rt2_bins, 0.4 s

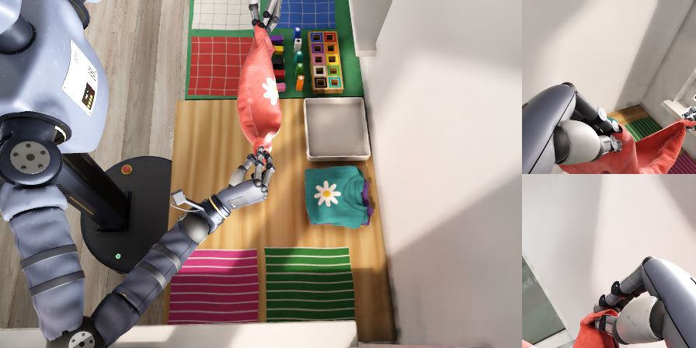R 503 -150 1147, 37 93 -5, 84 -31 45, 0, tips 14 38 126, 24 50 126, 5 51 126, -10 43 56, -22 42 51. L 509 130 1222, -16 -80 -58, -96 26 -9, 0, tips 14 -43 125, 23 -51 126, 3 -51 127, -13 -47 122, -28 -49 109. Base. Camera 487 -534 1985, 2 37 -93, 100 -3 1

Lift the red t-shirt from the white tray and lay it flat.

0 123 138 92 128 154 135 255 128 128 128 128 128 128 128 128 128 128 128 128 128 128 128 130 120 152 151 74 129 255 128 128 128 128 128 128 128 128 128 128 128 128 128 128 128 128 128 128
